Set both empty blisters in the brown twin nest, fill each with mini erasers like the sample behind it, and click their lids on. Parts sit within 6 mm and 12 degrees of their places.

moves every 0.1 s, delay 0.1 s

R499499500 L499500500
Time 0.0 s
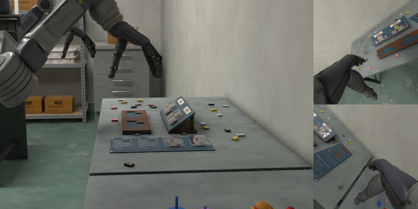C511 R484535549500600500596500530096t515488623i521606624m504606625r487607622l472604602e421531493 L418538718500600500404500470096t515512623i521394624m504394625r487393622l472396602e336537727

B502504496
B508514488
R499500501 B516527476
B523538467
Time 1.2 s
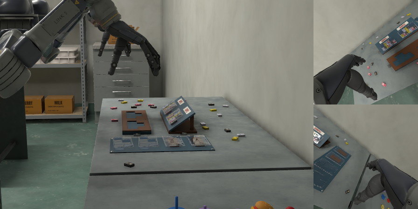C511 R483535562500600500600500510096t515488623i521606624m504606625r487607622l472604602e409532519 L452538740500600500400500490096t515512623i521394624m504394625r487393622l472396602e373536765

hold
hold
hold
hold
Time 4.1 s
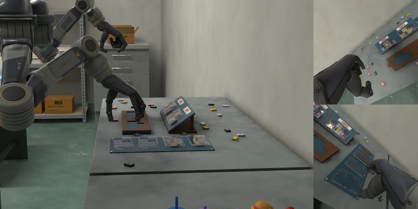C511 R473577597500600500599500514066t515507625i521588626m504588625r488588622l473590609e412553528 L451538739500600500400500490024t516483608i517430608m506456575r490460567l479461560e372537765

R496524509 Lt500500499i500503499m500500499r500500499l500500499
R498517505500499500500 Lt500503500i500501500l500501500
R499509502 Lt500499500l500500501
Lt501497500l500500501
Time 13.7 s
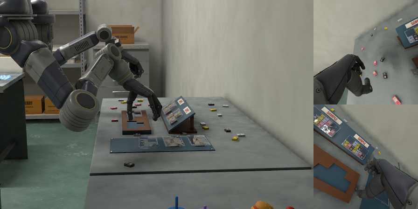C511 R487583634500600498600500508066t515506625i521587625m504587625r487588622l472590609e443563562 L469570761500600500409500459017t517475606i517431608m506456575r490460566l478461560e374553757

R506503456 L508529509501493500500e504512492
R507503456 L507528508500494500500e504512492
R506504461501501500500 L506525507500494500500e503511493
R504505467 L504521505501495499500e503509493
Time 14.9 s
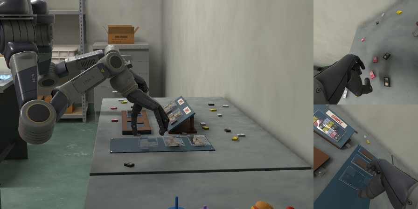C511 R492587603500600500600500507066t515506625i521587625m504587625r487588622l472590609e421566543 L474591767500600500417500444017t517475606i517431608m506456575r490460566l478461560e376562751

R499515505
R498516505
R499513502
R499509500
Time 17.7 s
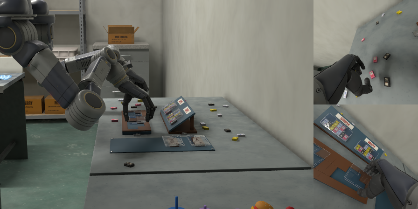C511 R481587651500600499600500509056t515510625i521581626m504581625r487580621l472578609e447565574 L474591767500600500417500444017t517475606i517431608m506456575r490460566l478461560e376562751

R496506516
R497503507501499500500
hold
R499500499
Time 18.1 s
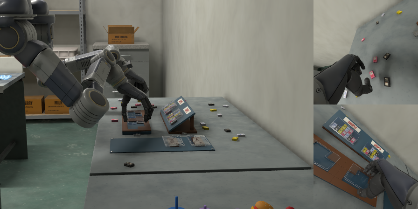C511 R479589657500600500600500510056t515510625i521581626m504581625r487580621l472578609e449565581 L474591767500600500417500444017t517475606i517431608m506456575r490460566l478461560e376562751

hold
R499500499499500500500t500507499r500499500 L499500499
R500501499495499499500m500498499 L501504498500501500500
R500502499492498499500 L502509496500502500500
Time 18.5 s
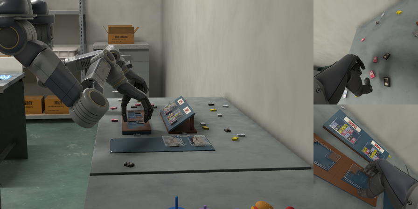C511 R479590657500600498600500510056t515510625i521581626m504581625r487580621l472578609e449565581 L474592767500600500417500444017t517475606i517431608m506456575r490460566l478461560e376562751

R500503499494499499500 L502511495
R500504499 L502511496500501500500
R499503500500500500500 L501509497
R499501502501500500500 L500507498
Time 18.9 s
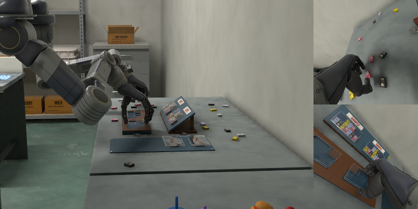C511 R480591657501600491599500511056t515510624i521581626m504581625r487580621l472578609e451563583 L476597766500600500416500446017t517475606i517431608m506456575r490460566l478461560e377564750

R499500502502500500500 L499505499
R499500500502500500500t500505500 Lt500496500i500504500
Rt500502500i500499500m500499500r500499500 L499500500i500505500
Rt500499500i500501500m500501500r500501500l500501500 Lt501496500
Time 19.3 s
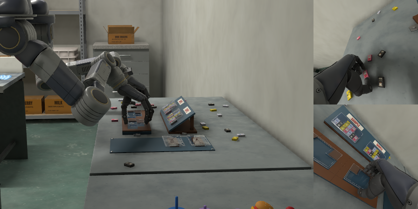C511 R480592658501600493599500511056t515510624i521581626m504581625r487580621l472578609e450564583 L476599766500600500416500446014t517474606i517432608m506456575r490460566l478461560e376565749

R499500499t500498500i500502500m500502500r500502500l500503500 Lt501497500i501505500
Rt501497500i500504500m500504500r500504500l500504500 L499499499i500505500
Rt501496500i500505500m500505500r500505500l500505500 Lt500502500i500501500
Ri500505500 Lt499500499i500502499m500500498r500500499l501500499
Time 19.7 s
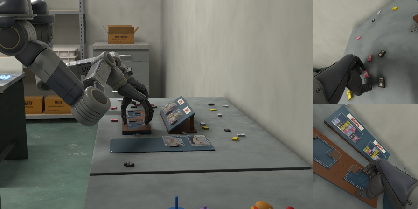C511 R479592658501600493599500511061t515507624i521584626m504584625r487583621l472581609e450564583 L476599766500600500416500446010t518472607i517436608m506456575r490460566l478461560e376565749

Rt500498500 Lt500498498i501503498m500500497r500500497l501500497
R499499499i500503500 Lt500496499i501505498m500500497
R499494499 L499493499m500500497r500500497
R499488499501499500500i500501500r500502500l500502500 L499488498m500500497r500500497l501500497
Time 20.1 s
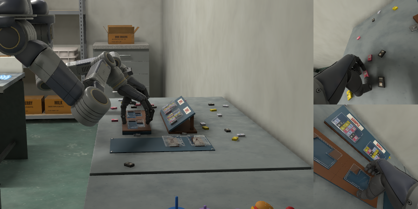C511 R479591658501600493599500511068t516505624i521588626m504587625r487586621l472584609e450564583 L475599766500600500416500446010t518472607i518436608m506456572r490460563l479461557e376565749

R499486497501493501500t500501500i500499500l500507500 L500488495500501500500m500500497
R498487494500487501500e504493485 L500490490500503500500m500500497r500500497e502494505
R499487487500482501500 L500490484500504501500t500496498m500500497r500499497l500499498
R499488482500477501500l501500500 L500490479500504501500
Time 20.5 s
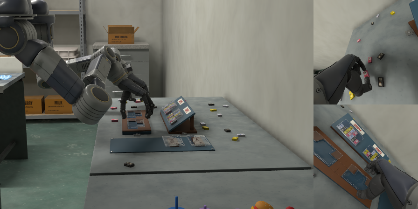C511 R479586656501600494597501525067t516505624i521588626m504587625r487588621l472591609e451562580 L476594763499600500414499449010t518472607i518436608m506456568r490460560l479461555e377563750

R498490478500475501500 L500490475500504502500m500500497
R498492475501474502500t499501500 L500491473500505502500m500499498r500499499l500499499
R499493472501473502500e483494459 L501493472499506502500
R500493470500472502500 L501494472499506502500
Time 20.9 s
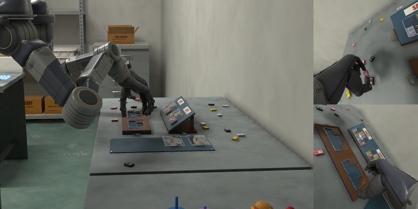C511 R479582646500600495580503560067t515506624i521587626m504587625r487588621l473590609e447561564 L476590752497600500411497455011t518472607i518436608m506456565r490459558l479459553e379562751

R499494469500471502500 L500495472500505502500e509497503
R500495469500472501500 L500495471499505501500e510497503
R500496468501472501500 L500496472499505501500
R499496467501472502500 L500497472499505502500
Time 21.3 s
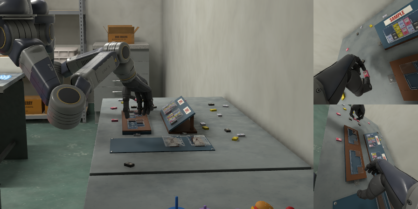C511 R479579633501600495547504588066t515506624i521587626m504587625r487588621l473590609e439557548 L477588739495600499407495463011t518472607i518436608m506455565r490458558l479459553e383561752

R499497465500472502500 L501497471499506502500
R500497463500472501500 L501498471499506502500
R500497459501470501500 L500498472499505502500
R499498454500469501500 L500499472499505502500e515498500
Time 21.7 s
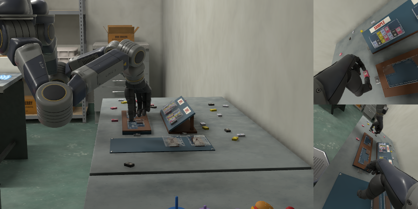C511 R480578617500600497506503600066t515506624i521587626m504587625r487588621l473590609e433554540 L477588727491600499405491471011t518472607i518436608m506455565r490458558l479459553e389562752

R500498449500468501500 L500499472499505501500e516497500
R501499445500468501500e502481489 L500500472499505501500e516499498
R501500441500469501500e502467483 L500501472499506502500
R500501437500471501500e501453478 L500501472499506502500
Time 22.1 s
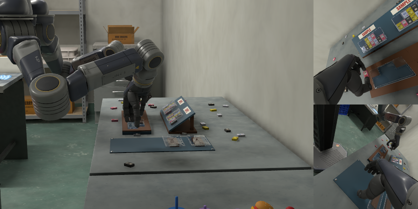C511 R480577593501600498459502591066t515506624i521587626m504587625r487588621l473590609e432548535 L477588714489599498403489479011t518472607i518436608m506455565r490458558l479459553e395561751

R501502437500475501500e500449480 L500502472499505501500
R501503440501480501500e501452486 L500503473499505501500
R501503448501486500500e502462492 L500504476499504502500
R501503458500490500500e503472497 L500504480499504501500
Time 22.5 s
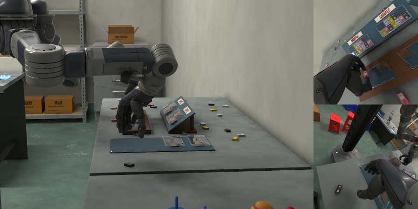C511 R481579566500600500430500572066t515506624i521587626m504587625r487588621l473590609e432527526 L478589702486599498402486487011t518472607i518436608m506455565r490458558l479459553e403561749

R501503470499493500500e504479500 L500503486499503500500
R500502481e504489501 L499503492
R499501491500498500500 L499502497500501500500
hold
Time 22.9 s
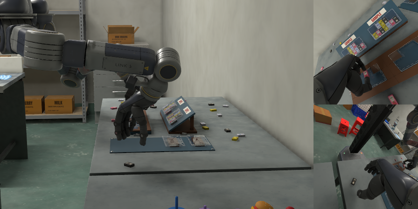C511 R482580554500600500425500566066t515506624i521587626m504587625r487588621l473590609e432518525 L478590696485599498402485490011t518472607i518436608m506455565r490458558l479459553e406562747

hold
hold
hold
hold
R500499501 L499499501
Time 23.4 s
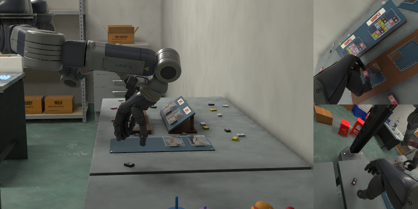C511 R482580554499600500424499565066t515506624i521587626m504587625r487588621l473590609e432518525 L478591696485599498402485491011t518472607i518436608m506455565r490458558l479459553e406562747

hold
hold
Lt500496497i500504499r499499499
L499500501
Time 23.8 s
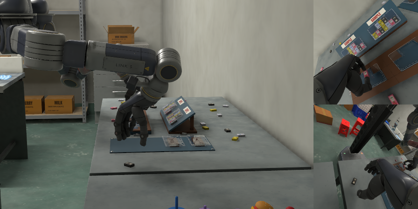C511 R482580554499600500424499565066t515506624i521587626m504587625r487588621l473590609e432518525 L478590696485599498402485491011t518472607i518436608m506455565r490458558l479459553e406562747

hold
Rt500498500i499503500m500495499r501499500
Rt500493501i497509501m501479491r501484496l500494502
Rt500486500i495515499m501464473r501464481l504468498
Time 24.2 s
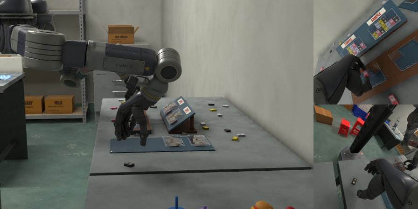C511 R482580554499600500424499565066t515505624i521589626m504584624r487587621l473590609e432518525 L478591697485599498402485491010t518471606i517435609m506455565r490458557l478459553e406562747

Rt500485499i495514498m502463459r502455458l507448476
Rt501489498m503478460r502470453l505457455
Rm502492478r502487468l502480455
Rm500499491l500500473
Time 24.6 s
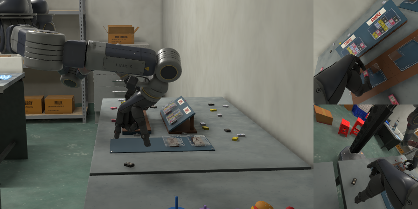C511 R482580554499600500424499565070t515489623i515604624m506544581r490541577l479537578e432518525 L478591697485599498402485491010t518471606i517435609m506455565r490458557l478459553e406562747

Rt500499500m500499496r500500497l500502490
Rm500500497r500500498
Rr500500495l500500498
Rr500501497
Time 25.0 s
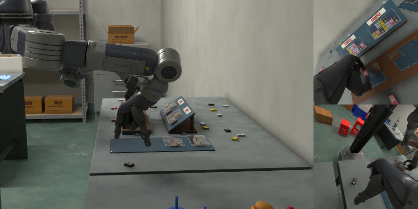C511 R482580554499600500424499565071t515488623i515604624m506544575r490540570l478539561e432518525 L478591697485599498402485491010t518471606i517435609m506455565r490458557l478459553e406562747

Rr500500498 L499504501500499500500
Rr500500499 L499508501500498500500t500498499i501506497
L499507500500498500500
L499504500
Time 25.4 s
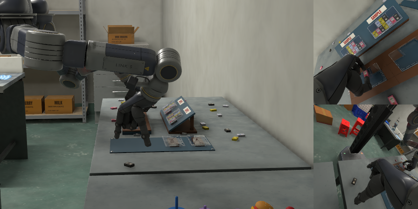C511 R482580554499600500424499565071t515488623i515604624m506544574r490540567l478539560e432518525 L478593697485599498402485489010t518471606i517435609m506455565r490458557l478459553e405563747

L501502500
L502501500500500498500
L500501500499500491500
L497502499498500485500i501504498
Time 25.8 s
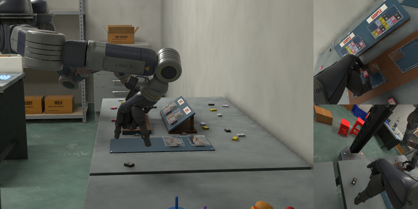C511 R482580554499600500424499565071t515488623i515604624m506544574r490540566l478539559e432518525 L479594697488599498401488488010t518471607i517436609m506455565r490458557l478459553e405563746

R498499501 L496501499499500489500t500499499i500502499
Lt500501500i500499500
Lt500502500i500498500
L500500500t500504501i500496500
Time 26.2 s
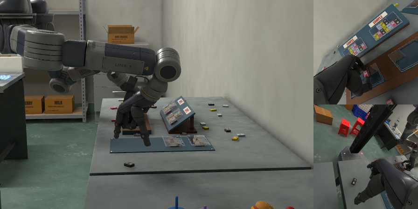C511 R482580554500600500424500565071t515488623i515604624m506544574r490540566l478539559e432518525 L479594696500600496401500488011t518472607i517436609m506455565r490458557l478459553e395567744

Lt499503500i499495500m500501503r500500502l500500502
Lm500501505r500502503l500501504
Lm500501505
Rt500503501i500497501 L499499501i500500499m500500505r500502503l501502503
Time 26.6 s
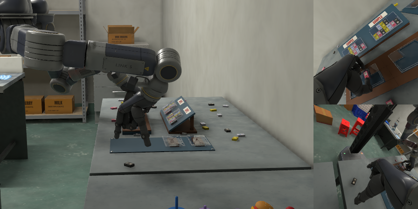C511 R482580554499600500424499565071t515488623i515604624m506544574r490540566l478539559e432518525 L479594696500600496401500488016t517475607i517431609m506456568r490459560l478460555e395567744

Rt500511501i500488501 L499496501m500500504r500502503l501501503
Rt500511501 L500492501m500500503
Rt500512500i500489497 L501490510m500500502r500500502
R499500501t500509496i500490489 L502490521r500500502l500500501e496493511
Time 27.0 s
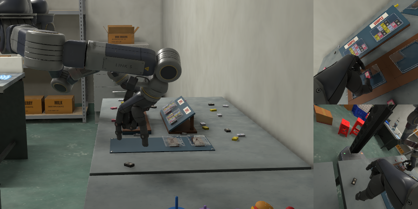C511 R482580554499600500424499565055t515498624i515592626m506544574r490540566l478539559e432518525 L479592697500600496401500488016t517475607i517431608m506456573r490461563l479461558e396567745

R499501501t500511490i501487482 L505490535m500500501e490490515
R499502501t501513483i501489485 L507491545500501500500r500500502e486488515
R499503500i501490492 L508493553501501500500r500499501e484486515
R499504500t501511491i501491499 L509495558r500499501e484486514
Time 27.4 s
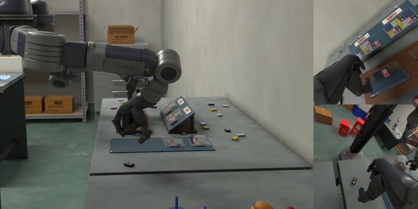C511 R482581554499600500424499565032t516513612i516577608m506544574r490540566l478539559e432519525 L482588714500600497401500489016t517475607i517431608m506457574r490461565l478461559e392563750

R499505500t500510497i500495500 L509497560501501500500e487486512
R499507501t500505500i500499500 L509499561e490487510
R499511501t500501499i501497499m500500498r500500498l501500499 L509501560501500499500e494488509
R499513500500500499500t500500499i500498500m500499500r500501500l501500500 L509503559501500499500e499488508
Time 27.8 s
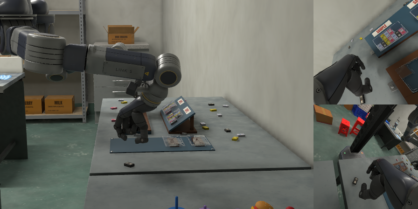C511 R482584554499600500424499565020t517522607i517571608m506544574r490540566l478539559e433520525 L486587741500600498400500490016t517475607i517431608m506457574r490460566l478461559e386556756

R499513500t500501499m500499500r500500501 L508505553501501500500
R499512500t500501500m500500501r500500501 L506506544
R499510500t500502500i500497499m500500499r500500499l500500499 L504506531
R499506500i500500499m500501500r500500499l500500501 L503505520501500500500
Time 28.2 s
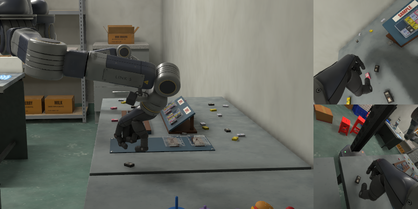C511 R482590554500600500424500565018t517523606i517569608m506543574r490540566l479539559e433523526 L489590763500600499400500491016t517475607i517431608m506457574r490460566l478461559e386552759

R499503500i500501500l500500501 L501503510
Rm500500501r500500501l500500501 L500500502501500499500
hold
hold
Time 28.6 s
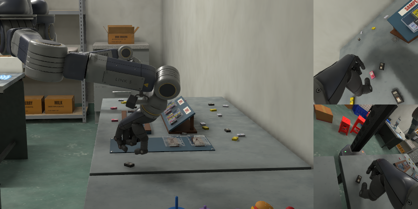C511 R482591554500600500424500565017t517524606i517569608m506544574r490540566l479539560e433524526 L490591766500600500400500491016t517475607i517431608m506457574r490460566l478461559e387552759

L498500500
hold
L500503498500501500500
L501510495500503500500
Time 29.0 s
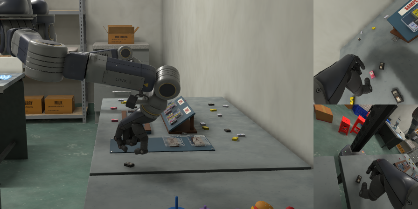C511 R482591554500600500424500565017t517524606i517569608m506543575r490540566l479539560e433524526 L490591766500600500400500491016t517475607i517431608m506457574r490460566l478461559e387552759

L500515494500504500500
L500514496e501503498
L500511498500501500500
L499507500
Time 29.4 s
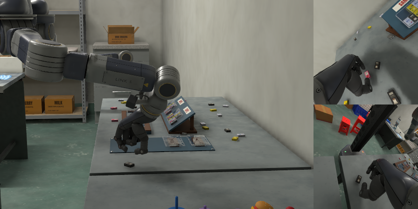C511 R482591554500600500424500565017t517524606i517569608m506543575r490540566l479539560e433524526 L491597764500600500400500496016t517475607i517431608m506457574r490460566l478461559e387554757

L499503500t501495500i501505500
hold
L499500500i501505500
Li500505500
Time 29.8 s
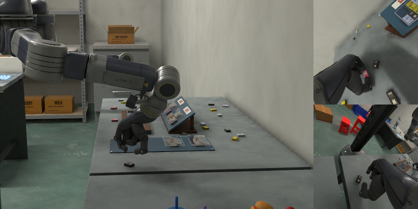C511 R482591554500600500424500565017t517524606i517569608m506543575r490540566l479539560e433524526 L491599764500600500400500496010t518471607i518435608m506457574r490460566l478461559e387555757

Lt500502499i500501499
Lt499499498i500503498m500500498r500499498l501500499
L499497500t500498498m500500497r500500497l501500497
L499491500t500497499i500504499m500500497
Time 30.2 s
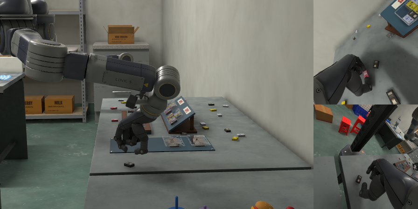C511 R482591554500600500424500565017t517524606i517569608m506543575r490540566l479539560e433524526 L490599764500600500400500496011t517472606i518436607m506457573r490460565l479461559e387555757

L498486495t500497499m500500497r500500497
L495486484500500501500i501505499m500500497r500500497l501500498
L492486471500499502500m500500497l501499498
L490486458500499503500m500500497r500500497l500499498e499499501
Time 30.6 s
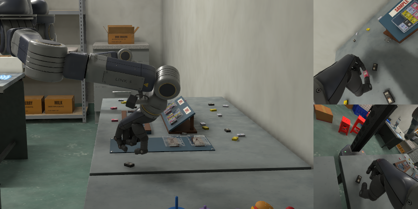C511 R482591554500600500424500565017t517524606i517569608m506543575r490540566l479539560e433524526 L489594760499600500400499496010t518472607i518436608m506456569r490460561l479461556e387554758

L487487446500499503500e502500500
L485489439499499504500m500500497r500499498l500499498e506503498
L484492435499499504500e512505496
L484495434499499504500e519506494
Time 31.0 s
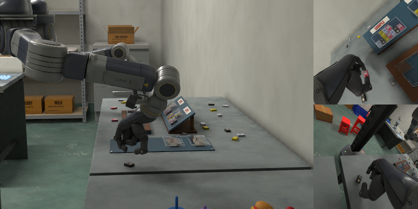C511 R482591554500600500424500565017t517524606i517569608m506543575r490540566l479539560e433524526 L484588735494600499400494494010t518472607i518436608m506456566r490459559l479460553e387554757

L484497435499499504500m500499499r500499499l500499499e525506492
L484500435500498504500e531507490
Re502497501 L485502439500498504500e534507487
L486504446499499504500e532507485
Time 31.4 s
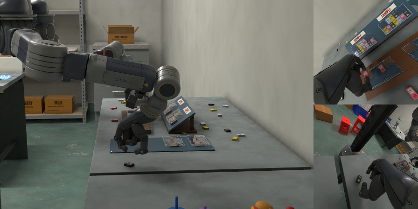C511 R482591554500600500424500565017t517524606i517569608m506543575r490540566l479539560e433524526 L477588706488599499401488492010t518471607i518436608m506456564r490458558l478459552e397558754

L489506458e526506485
L492506472499500502500
L495504484
L498502493
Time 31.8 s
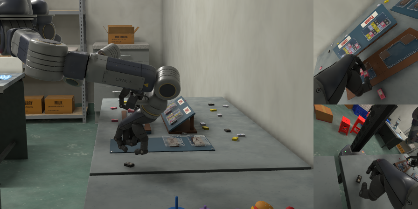C511 R482591554500600500424500565017t517524606i517569608m506543575r490540566l479539560e433524526 L473590689485599498402484491010t518471607i518436608m506456564r490458558l478458552e408560748

hold
hold
hold
R497504498500499500500 L500504501500498500500
R495509497500498500500 L500508501501497500500
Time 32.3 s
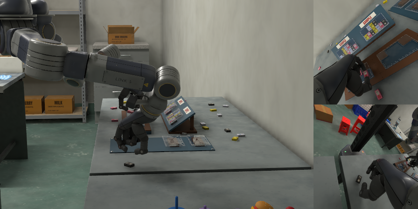C511 R482591554500600500424500565017t517524606i517569608m506543575r490540566l479539560e433524526 L472591688484599498402484491010t518471607i518436608m506455564r490458558l478458552e409561747

R495512497500498500500 L499507501501498500500
R496512497 L499504501
R498510498 L501501501500500499500
R499507500 L502500500500500496500
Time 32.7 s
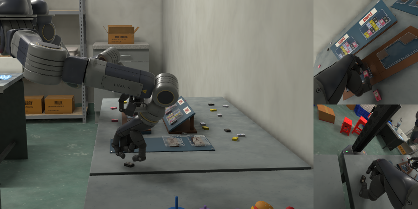C511 R480596553500600500422500563017t517524606i517569608m506543575r490540566l479539560e432526526 L473594688484599498402484488010t518471607i518436608m506455564r490458558l478458552e409562746

R499505501 L500502499499499490500
R499502501t501504500i501496500 L497503499498499486500t500498499i500504498r500499500
R499500501t501505500i501495500 L497501499498500490500t500499499i500501499r500499500
Lt500501500i500499500r500501500
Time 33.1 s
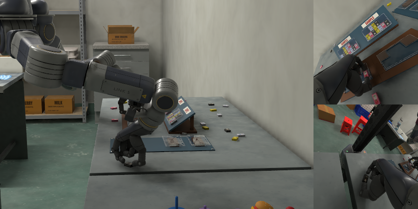C511 R480599553500600500422500563016t517525606i517569608m506543575r490540566l479539560e432528526 L473595688497600497401497487011t518472607i518436608m506455564r490458558l478458552e402565746

Ri500495500 Lt500502500i500497500r500501500
Ri500495500 Lt500504501i500496500
Rt500498499i500499499m500500499r500500499l500500499 Lt499503500i499495500m500501503r500500502l500501502
Rt500502498i501497498m500500497r500500497l500500498 Lm500500506r500502503l500502504
